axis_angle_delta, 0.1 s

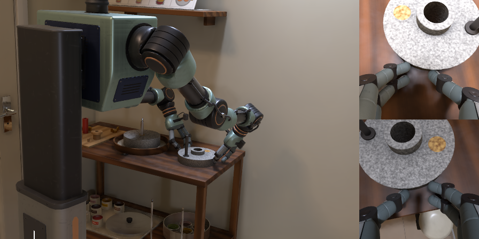R 627 -70 888, -1 52 -85, 100 3 0, 27, tips 0 -23 146, 12 21 147, -12 21 146. L 626 112 887, -1 -51 -86, -100 1 1, 26, tips 0 22 145, 12 -21 146, -12 -21 147. Base. Camera -802 -982 1490, 76 60 -26, 63 -78 5

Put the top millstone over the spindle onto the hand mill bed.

right position: -0.1 0.4 0.0; rotation: 0.80 0.11 -0.59 2.5; gripper: 2.7; thumb: 0.0 0.0 0.0; index: 0.0 -0.1 0.0; middle: 0.0 0.0 0.0
left position: 0.0 -0.4 0.0; rotation: -0.83 0.08 0.55 2.3; gripper: 2.6; thumb: 0.0 0.1 0.2; index: 0.0 0.2 0.0; middle: 0.0 -0.1 -0.1
base: 0.0 0.0 0.0
